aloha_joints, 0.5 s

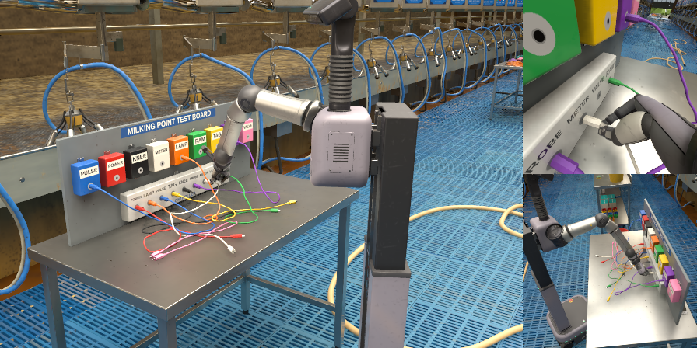R joints 109 16 -23 81 94 17 21, 518 -494 875, 62 -18 -76, -50 -84 -20, 0, tips 11 34 104, 13 46 106, 5 38 53, -8 35 47. Torso joints 822. Base. Camera 121 1473 1530, 10 -95 -30, -100 -10 0
[1.898, 0.281, -0.402, 1.413, 1.639, 0.298, 0.360, 0.00, 0.011, 0.034, 0.104, 0.013, 0.046, 0.106, 0.005, 0.038, 0.053, -0.008, 0.035, 0.047, 0.822, 0.000, 0.000, 0.000]

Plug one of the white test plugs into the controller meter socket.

[1.889, 0.285, -0.394, 1.389, 1.644, 0.298, 0.349, 0.00, 0.015, 0.052, 0.096, 0.017, 0.023, 0.096, 0.005, 0.037, 0.053, -0.008, 0.036, 0.047, 0.822, 0.000, 0.000, 0.000]
